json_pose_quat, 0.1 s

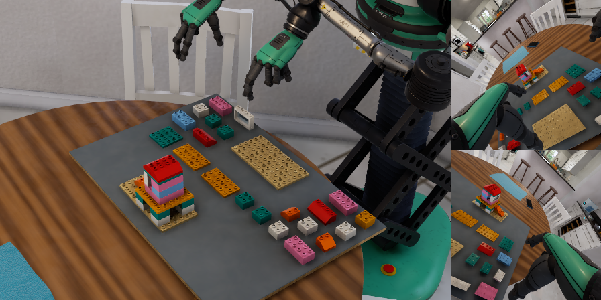R 484 -263 220, 1 1 -100, 100 0 1, 96, tips 15 -12 123, 23 105 124, 6 106 125, -10 40 67, -21 38 63. L 465 -12 237, 0 0 -100, -100 0 0, 96, tips 15 12 123, 23 -105 124, 6 -106 125, -10 -40 66, -21 -39 60. Base. Camera 1376 1079 1162, -46 -64 -62, -81 58 1
{"right": {"position": [0.484, -0.263, 0.220], "rotation": [0.000, -0.707, -0.707, -0.005], "gripper": 0.096, "thumb": [0.015, -0.012, 0.123], "index": [0.023, 0.105, 0.124], "middle": [0.006, 0.106, 0.125], "ring": [-0.010, 0.040, 0.067], "little": [-0.021, 0.038, 0.063]}, "left": {"position": [0.465, -0.012, 0.237], "rotation": [0.000, 0.707, -0.707, 0.000], "gripper": 0.096, "thumb": [0.015, 0.012, 0.123], "index": [0.023, -0.105, 0.124], "middle": [0.006, -0.106, 0.125], "ring": [-0.010, -0.040, 0.066], "little": [-0.021, -0.039, 0.060]}, "base": [0.000, 0.000, 0.000]}

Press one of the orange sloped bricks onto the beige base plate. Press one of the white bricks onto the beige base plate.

{"right": {"position": [0.484, -0.263, 0.218], "gripper": 0.083, "thumb": [0.015, -0.002, 0.124], "index": [0.024, 0.092, 0.126], "middle": [0.006, 0.095, 0.125], "ring": [-0.010, 0.040, 0.066], "little": [-0.021, 0.039, 0.059]}, "left": {"position": [0.467, -0.004, 0.235], "gripper": 0.083, "thumb": [0.015, 0.002, 0.124], "index": [0.024, -0.092, 0.126], "middle": [0.006, -0.095, 0.125], "little": [-0.020, -0.039, 0.061]}}
